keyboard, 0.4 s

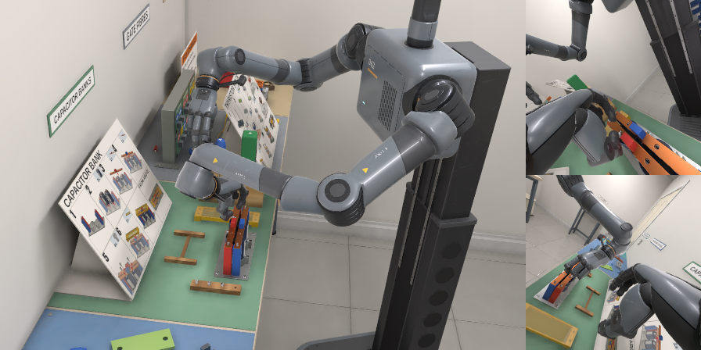R -109 812 1493, -4 98 -21, -18 -21 -96, 59, tips 17 9 124, 27 84 125, 6 84 125, -13 40 66. L -19 940 1343, 16 97 18, -44 24 -86, 6, tips 17 -30 107, 25 -62 109, 6 -43 75, -13 -40 67. Base. Camera 1056, 3 52 85, 100 -6 0

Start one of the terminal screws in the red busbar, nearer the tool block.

L> d1 f1 w2 e1 x1
